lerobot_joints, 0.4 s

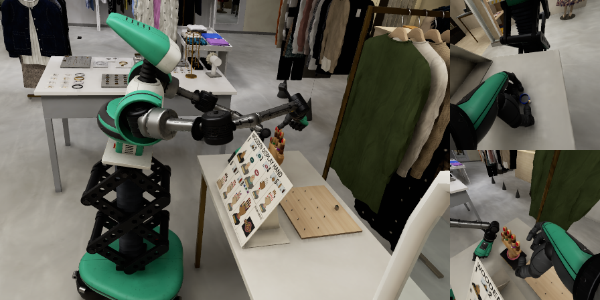R joints 114 38 -99 68 133 -61 -2, 610 -94 326, -30 42 -86, 82 57 -1, 26, tips 16 19 106, 16 75 108, 6 44 74, -10 40 66, -21 39 59. L joints 74 16 -81 43 97 -107 -109, 476 155 -4, -19 28 -94, 81 58 1, 22, tips 16 -21 106, 17 -73 107, 6 -44 74, -10 -40 66, -22 -39 60. Torso joints 230. Base. Camera 144 -1399 937, 15 86 -48, 99 -12 10
{"right_j1.pos": 113.6, "right_j2.pos": 38.2, "right_j3.pos": -98.7, "right_j4.pos": 67.6, "right_j5.pos": 133.2, "right_j6.pos": -61.0, "right_j7.pos": -1.9, "right_grip.pos": 27, "right_thumb_x.pos": 16.2, "right_thumb_y.pos": 18.7, "right_thumb_z.pos": 106.5, "right_index_x.pos": 16.5, "right_index_y.pos": 75.3, "right_index_z.pos": 107.8, "right_middle_x.pos": 6.1, "right_middle_y.pos": 43.8, "right_middle_z.pos": 73.9, "right_ring_x.pos": -9.9, "right_ring_y.pos": 40.1, "right_ring_z.pos": 66.0, "right_little_x.pos": -21.3, "right_little_y.pos": 38.9, "right_little_z.pos": 59.3, "left_j1.pos": 73.7, "left_j2.pos": 15.7, "left_j3.pos": -80.9, "left_j4.pos": 43.2, "left_j5.pos": 97.5, "left_j6.pos": -106.7, "left_j7.pos": -109.1, "left_grip.pos": 23, "left_thumb_x.pos": 16.3, "left_thumb_y.pos": -21.1, "left_thumb_z.pos": 106.3, "left_index_x.pos": 16.8, "left_index_y.pos": -72.9, "left_index_z.pos": 107.2, "left_middle_x.pos": 6.1, "left_middle_y.pos": -43.5, "left_middle_z.pos": 74.4, "left_ring_x.pos": -9.7, "left_ring_y.pos": -40.4, "left_ring_z.pos": 66.4, "left_little_x.pos": -21.7, "left_little_y.pos": -38.7, "left_little_z.pos": 59.6, "t1.pos": 229.9, "forward.pos": 0.0, "left.pos": 0.0, "turn_left.pos": 0.0}

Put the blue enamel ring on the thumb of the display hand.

{"right_j1.pos": 113.6, "right_j2.pos": 38.1, "right_j3.pos": -98.7, "right_j4.pos": 67.5, "right_j5.pos": 133.3, "right_j6.pos": -61.0, "right_j7.pos": -2.0, "right_grip.pos": 26, "right_thumb_x.pos": 16.2, "right_thumb_y.pos": 19.3, "right_thumb_z.pos": 106.8, "right_index_x.pos": 16.4, "right_index_y.pos": 75.3, "right_index_z.pos": 107.8, "right_middle_x.pos": 6.2, "right_middle_y.pos": 43.9, "right_middle_z.pos": 73.9, "right_ring_x.pos": -10.0, "right_ring_y.pos": 40.2, "right_ring_z.pos": 65.7, "right_little_x.pos": -21.0, "right_little_y.pos": 39.0, "right_little_z.pos": 59.3, "left_j1.pos": 73.7, "left_j2.pos": 15.3, "left_j3.pos": -80.9, "left_j4.pos": 42.4, "left_j5.pos": 97.3, "left_j6.pos": -106.6, "left_j7.pos": -109.7, "left_grip.pos": 14, "left_thumb_x.pos": 17.7, "left_thumb_y.pos": -29.3, "left_thumb_z.pos": 106.1, "left_index_x.pos": 18.0, "left_index_y.pos": -64.9, "left_index_z.pos": 108.0, "left_middle_x.pos": 6.1, "left_middle_y.pos": -43.5, "left_middle_z.pos": 74.9, "left_ring_x.pos": -9.7, "left_ring_y.pos": -40.4, "left_ring_z.pos": 66.5, "left_little_x.pos": -21.5, "left_little_y.pos": -38.6, "left_little_z.pos": 59.6, "t1.pos": 229.8, "forward.pos": 0.0, "left.pos": -0.1, "turn_left.pos": 0.0}
